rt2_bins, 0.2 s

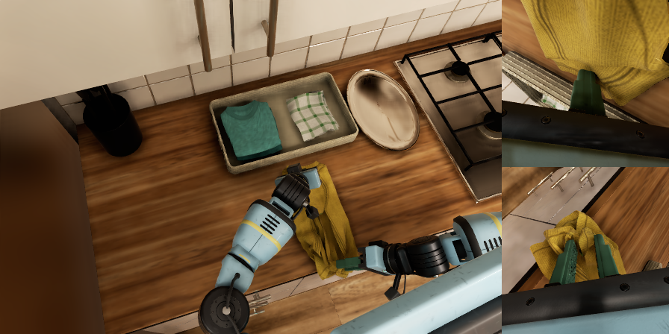R 434 -5 963, 23 63 -74, 26 69 67, 24. L 714 -2 929, 49 -43 -76, 17 90 -40, 0. Base. Camera 325 279 1944, 40 -13 -91, -29 -96 1

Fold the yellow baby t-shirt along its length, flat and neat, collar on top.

0 125 123 137 125 129 128 206 128 128 133 128 128 128 255 128 128 128
